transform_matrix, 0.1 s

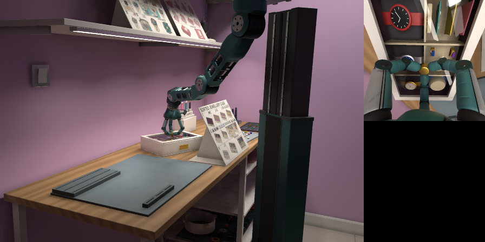R 204 -542 79, 0 0 -100, 14 99 0, 18, tips 0 -18 136, 15 9 136, -14 8 136. Base. Camera 780 1248 489, -33 -93 -17, -94 33 2
matrix: -0.990 0.139 -0.002 0.204 0.139 0.990 -0.003 -0.542 0.002 -0.003 -1.000 0.079; gripper: 0.018; thumb: 0.000 -0.018 0.136; index: 0.015 0.009 0.136; middle: -0.014 0.008 0.136
base: 0.000 0.000 0.000

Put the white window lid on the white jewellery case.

matrix: -0.990 0.138 -0.003 0.204 0.138 0.990 -0.001 -0.542 0.003 -0.001 -1.000 0.077; gripper: 0.023; thumb: 0.000 -0.023 0.136; index: 0.019 0.011 0.136; middle: -0.019 0.010 0.135
